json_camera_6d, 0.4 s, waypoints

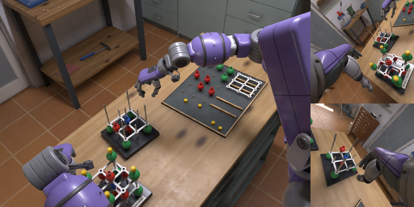R -28 -39 1128, -3 67 75, -99 -12 7, 26, tips 15 26 124, 24 67 125, 6 67 125, -10 40 66. L -231 191 802, 6 68 73, 30 68 -67, 96, tips 15 12 123, 21 -106 124, 4 -106 125, -13 -107 122. Base. Camera 978, -6 -68 -73
{"right": {"position": [-0.028, -0.039, 1.128], "rotation": [-0.132, 0.738, -0.662, -0.991, -0.115, 0.069], "gripper": 0.026, "thumb": [0.015, 0.026, 0.124], "index": [0.024, 0.067, 0.125], "middle": [0.006, 0.067, 0.125], "ring": [-0.010, 0.040, 0.066]}, "left": {"position": [-0.231, 0.191, 0.802], "rotation": [0.953, -0.254, 0.164, 0.297, 0.685, -0.666], "gripper": 0.096, "thumb": [0.015, 0.012, 0.123], "index": [0.021, -0.106, 0.124], "middle": [0.004, -0.106, 0.125], "ring": [-0.013, -0.107, 0.122]}, "base": [0.000, 0.000, 0.000]}

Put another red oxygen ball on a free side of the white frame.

{"right": {"position": [0.100, -0.088, 1.220], "rotation": [-0.127, 0.732, -0.669, -0.992, -0.098, 0.081], "gripper": 0.025, "thumb": [0.015, 0.026, 0.124], "index": [0.024, 0.067, 0.125], "middle": [0.006, 0.067, 0.125], "ring": [-0.010, 0.040, 0.065]}, "left": {"position": [-0.231, 0.191, 0.802], "rotation": [0.953, -0.253, 0.165, 0.297, 0.684, -0.666], "gripper": 0.096, "thumb": [0.015, 0.012, 0.123], "index": [0.021, -0.106, 0.124], "middle": [0.004, -0.106, 0.125], "ring": [-0.013, -0.107, 0.122]}, "base": [0.000, 0.000, 0.000]}
